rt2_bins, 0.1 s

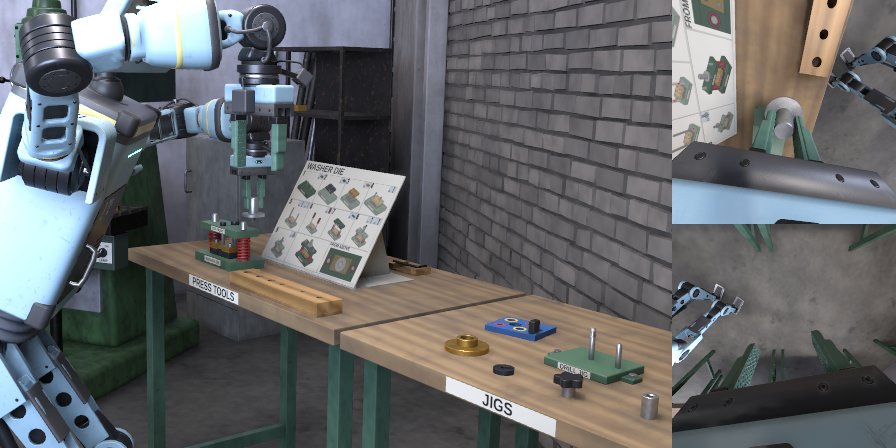R 430 -455 369, 0 -1 -100, 73 -68 1, 74. L 397 334 184, -1 0 -100, -87 -49 0, 24. Base. Camera 470 -1898 514, 6 98 -17, 100 -6 2

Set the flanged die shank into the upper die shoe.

0 128 128 128 128 128 128 84 120 147 131 128 128 138 254 128 128 128
